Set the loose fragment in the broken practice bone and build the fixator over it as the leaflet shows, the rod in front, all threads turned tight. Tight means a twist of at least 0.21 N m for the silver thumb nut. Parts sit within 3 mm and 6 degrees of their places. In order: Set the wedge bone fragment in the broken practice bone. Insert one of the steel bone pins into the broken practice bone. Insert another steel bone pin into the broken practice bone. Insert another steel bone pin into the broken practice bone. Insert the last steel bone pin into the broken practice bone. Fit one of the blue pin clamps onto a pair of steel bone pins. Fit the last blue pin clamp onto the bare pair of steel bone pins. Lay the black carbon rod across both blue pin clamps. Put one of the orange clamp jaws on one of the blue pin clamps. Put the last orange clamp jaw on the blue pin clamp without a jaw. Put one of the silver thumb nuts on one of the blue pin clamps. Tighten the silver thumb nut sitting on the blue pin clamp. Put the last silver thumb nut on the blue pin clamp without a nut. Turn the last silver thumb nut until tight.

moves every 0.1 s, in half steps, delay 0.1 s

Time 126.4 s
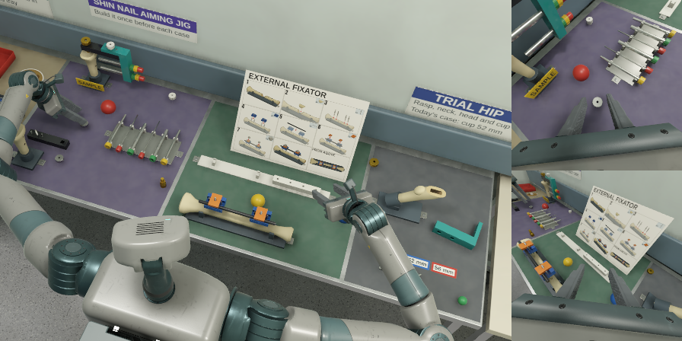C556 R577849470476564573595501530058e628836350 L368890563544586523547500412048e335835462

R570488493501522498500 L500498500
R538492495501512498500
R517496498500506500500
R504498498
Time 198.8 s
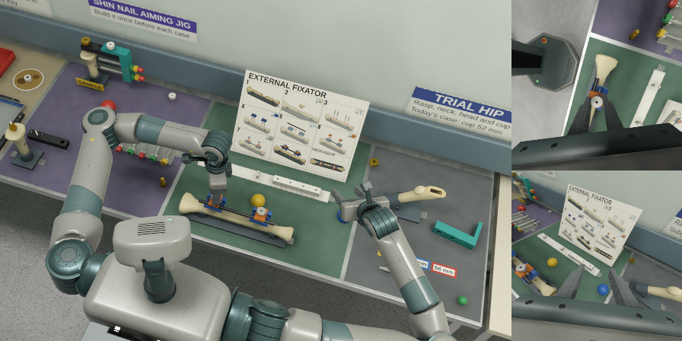C556 R586848470484564575598501521058e628832345 L490872473499600498485501599026e409817494

L497498497500500500512
hold
L497498497500496500500
L497498500502466501500
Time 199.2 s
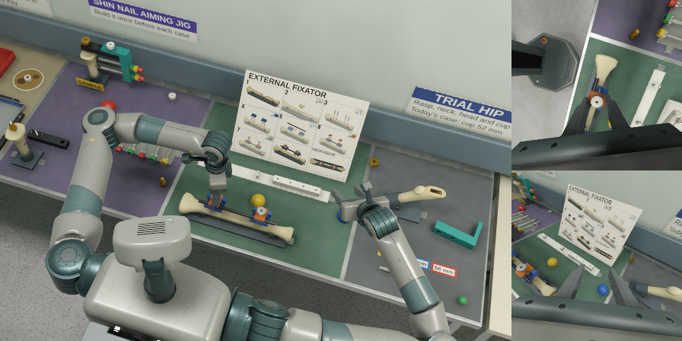C556 R586848470484564575598501521058e628832345 L490872473499600498486501599038e409817494

L497498500502424501500e503492500
L497498500502394501500
L497498497502380501500
L497500497502378501500
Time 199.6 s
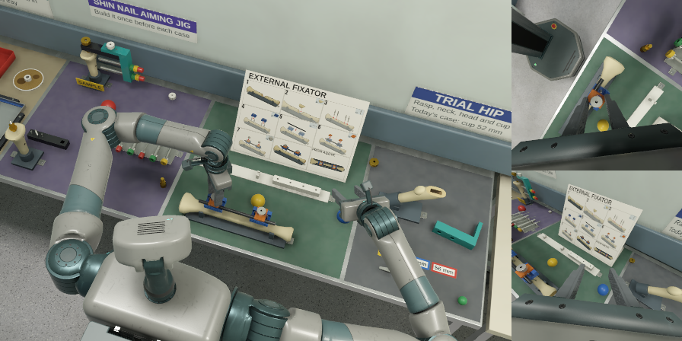C556 R586848470484564575598501521058e628832345 L490872474498600499451500587038e409816494

L498498499502376501500
L498498499502376501500
L498498499502376501500
L497498497503376503500e499490502
